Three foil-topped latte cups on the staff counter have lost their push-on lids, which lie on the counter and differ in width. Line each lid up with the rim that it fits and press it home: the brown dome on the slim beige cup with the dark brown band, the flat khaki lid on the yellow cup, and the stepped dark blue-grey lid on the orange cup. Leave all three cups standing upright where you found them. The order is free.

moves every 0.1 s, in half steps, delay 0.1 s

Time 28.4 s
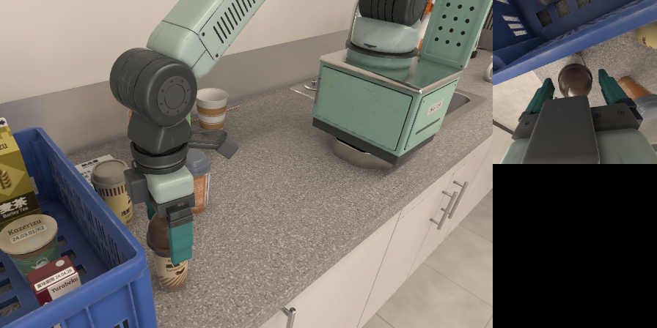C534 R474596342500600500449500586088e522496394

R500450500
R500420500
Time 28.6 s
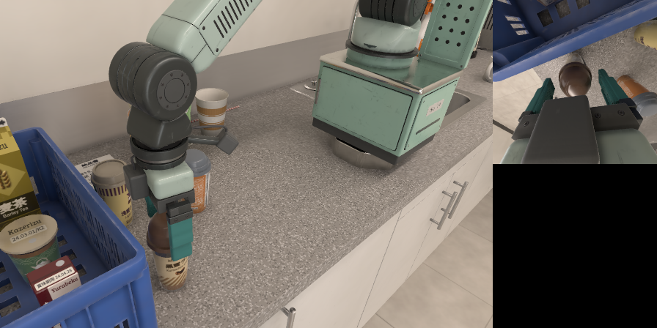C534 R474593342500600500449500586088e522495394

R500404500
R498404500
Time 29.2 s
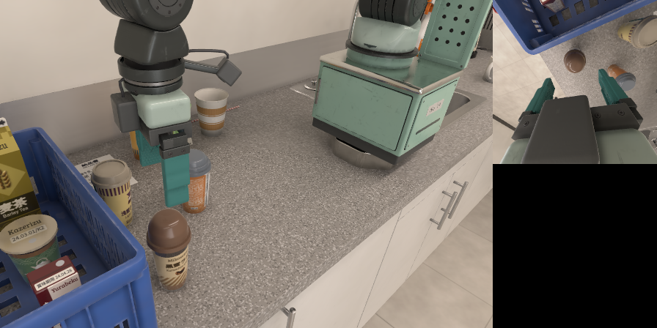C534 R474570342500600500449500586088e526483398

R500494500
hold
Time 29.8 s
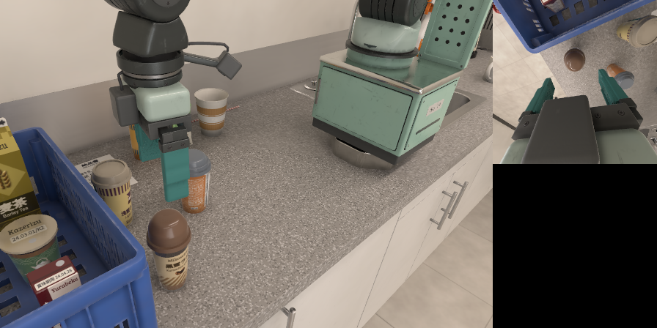C534 R474568342500600500449500586088e526482399

hold
hold
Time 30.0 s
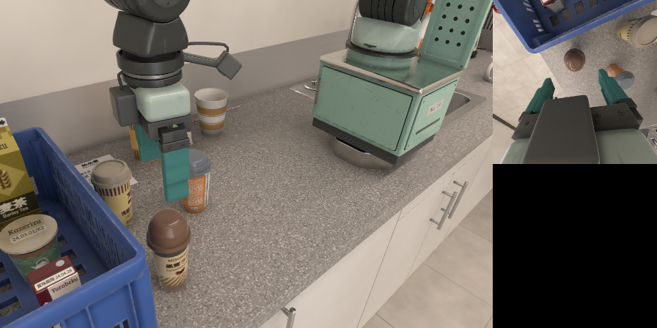C534 R474568342500600500449500586088e526482399

hold
hold
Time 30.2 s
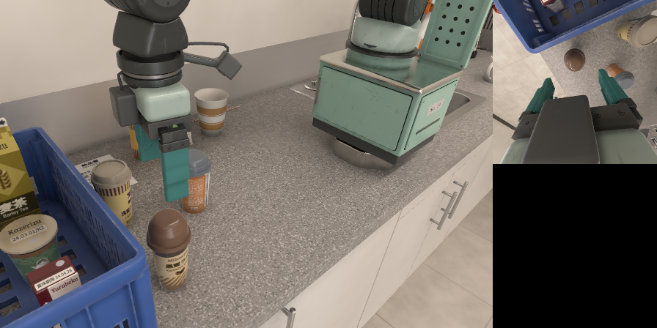C534 R474568342500600500449500586088e526482399

done
